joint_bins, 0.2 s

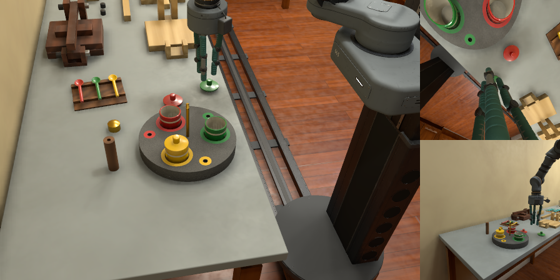R joints 46 -43 27 121 -10 37 -108, 482 -124 990, -1 0 -100, 99 10 -1, 31. Torso joints 849. Base. Camera 677 845 1647, -16 -72 -68, -98 19 3

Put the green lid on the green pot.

145 129 137 136 134 107 99 61 128 128 128 128
